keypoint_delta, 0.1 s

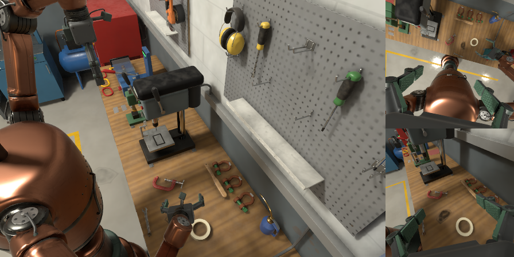R -51 960 518, 1 63 78, 98 -14 10, 138. L -328 429 698, 0 100 0, 42 0 -91, 138. Camera 2211, -1 71 71, 100 1 0

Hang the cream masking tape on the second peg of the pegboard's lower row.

R508558519528517503529548424 L500500500
